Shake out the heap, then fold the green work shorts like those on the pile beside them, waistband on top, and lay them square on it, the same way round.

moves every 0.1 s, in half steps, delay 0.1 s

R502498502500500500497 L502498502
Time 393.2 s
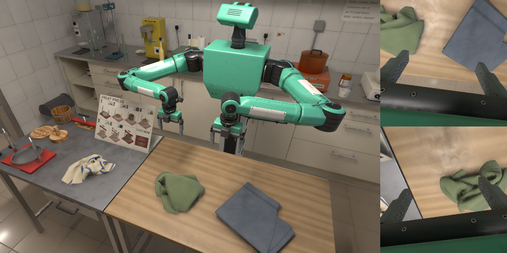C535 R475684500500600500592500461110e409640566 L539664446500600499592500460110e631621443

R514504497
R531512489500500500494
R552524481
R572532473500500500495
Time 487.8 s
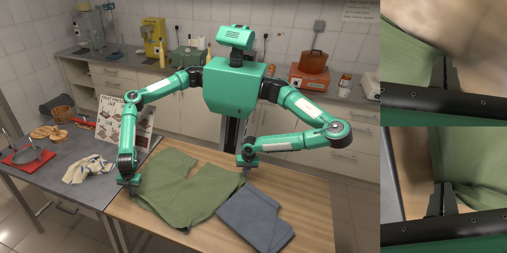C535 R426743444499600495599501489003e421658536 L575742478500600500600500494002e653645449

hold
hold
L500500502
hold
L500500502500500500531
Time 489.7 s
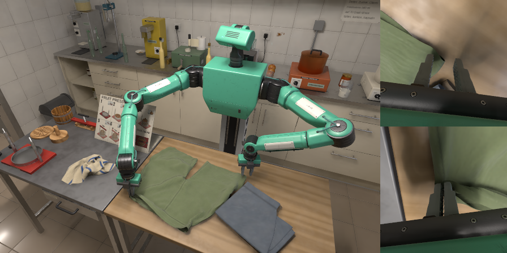C535 R426743444499600495599501489003e421658536 L577739478500600500600500497034e655645449

L503434508500512500500
L491448513498522500500
R498498502500498500500 L474466521494530501504
R496498504 L453476533494536503500
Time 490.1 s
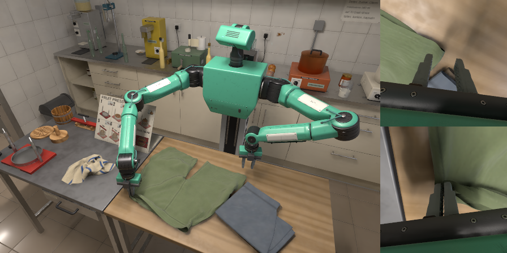C535 R426743444499600495599501489003e421658536 L576727480499600499599500484040e657636451

R493496507500498500500 L437480540494536503500e407484473
R493496509500498500500 L426484549494536503500e383486473
R493496509500498500500e500496498 L417486554494536503504e373492476
R493496509500498500500 L411490557494536503500e368498482
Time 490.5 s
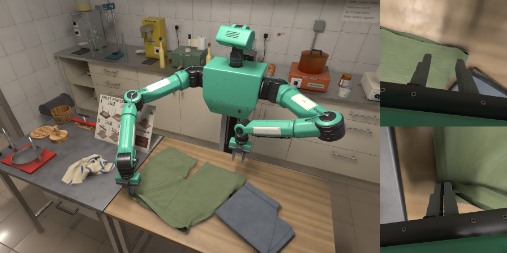C535 R425743445499600495600500491003e421658537 L562723489497600494591500459044e638633445

R495494507500498500500 L409492557494536505500e369502492
R495496507 L413494554494534505500e376500502
R495496507500498500500 L418496552494534505503
R495496507500496500500 L420498550494532505500
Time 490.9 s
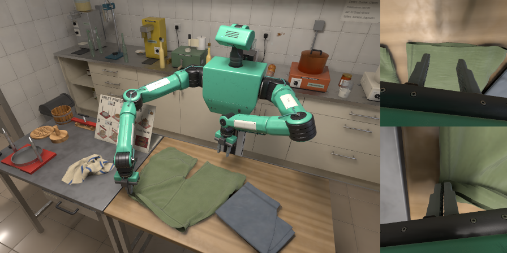C535 R423743447500600495600500492003e420657538 L543722500493599491578500437047e610633443

R495496509 L422498549497528506500
R495498509500498500500 L420500550497526508500
R495498509500498500500 L418500550497526508500
R497498506 L418500550497528506500
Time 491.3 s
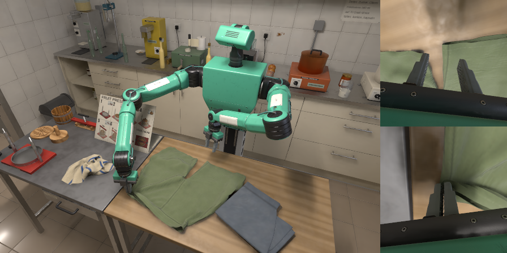C535 R421743448500600495600500494003e419657540 L523722512486599490561500421047e584635449

R497496506e500514502 L418500550497528506503
R498496504e500520504 L416502552497526508500e419504538
R499498506500498502500e501518506 L416502552497526508500
R498498504e502512502 L418502552497528508500
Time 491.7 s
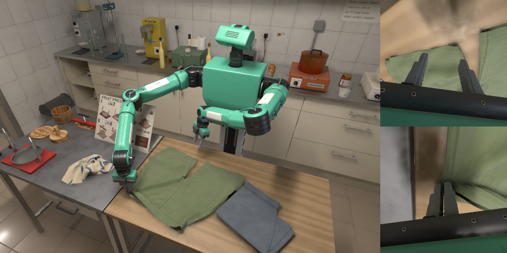C535 R420742449500600495600500495003e418659541 L505722523480598491544500410050e566636457

R498498504 L420502552497526506500
R496496504 L422506551497524506500
R497496506 L424514551497522508503
R497496506 L426522551499520508500
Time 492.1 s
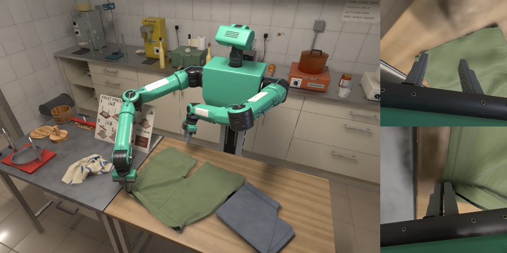C535 R420742450500600495600500495003e418659542 L490724532476597492529500404050e555637465

R499498506 L428528551499520508500e454548540
R498498504498500502500 L444526541501516506500e471566529
Re502496496 L462518528500510504500e487568515
R502496502 L483508514e497542506
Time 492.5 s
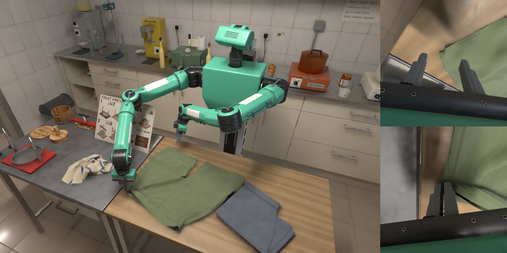C535 R419742451499600494600501495003e417660543 L476729542471596495516500401053e546646473

L496502504498502502500e500520502
Le502504498
hold
hold
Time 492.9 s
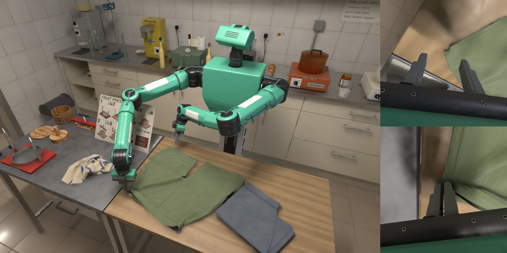C535 R419742451499600494600501495003e417659543 L475730543470595495515500401053e545652475

hold
hold
L504500502
L506500501
hold
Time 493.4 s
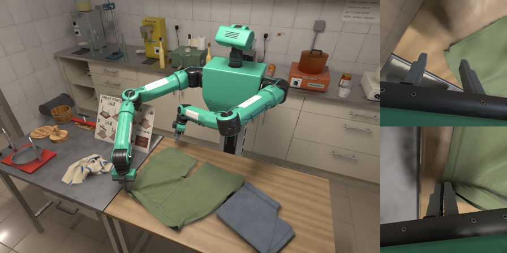C535 R419742451499600494600501495003e417659543 L475730543470595495515500401053e545652474

hold
L502498500
hold
L500502500
L496510498500502500500e506524497
L492520497500504500497e506536499
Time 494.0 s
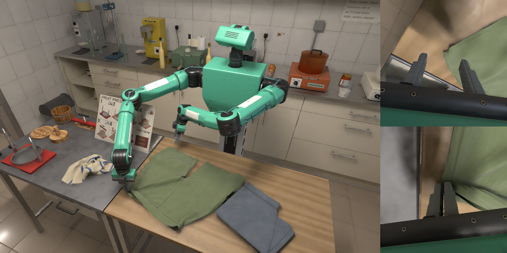C535 R419742451499600494600501495003e417659543 L475731542470595495515500401053e545652474

L489528495500504500500e506542501
L487534493500504500500e504540504
L485536493500504502500e506544503
L486534495500504502500e507546505
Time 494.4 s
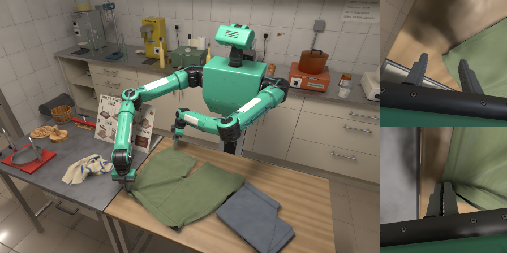C535 R419742451499600494600501495003e417658543 L472737541470595496512500401050e546660475

L485534493500504500500e505542508
L487530495500504500500e505536508
L492522497500504500497e505528506
L498512498
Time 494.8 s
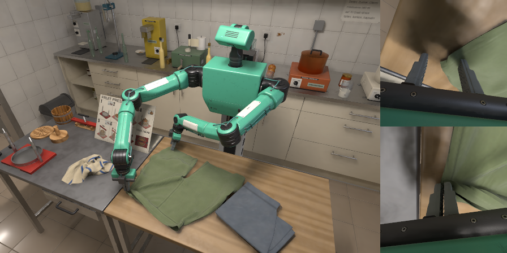C535 R419742451499600494600501495003e417658543 L468744540470595497509500400050e547668476

L500506500
hold
hold
hold
hold
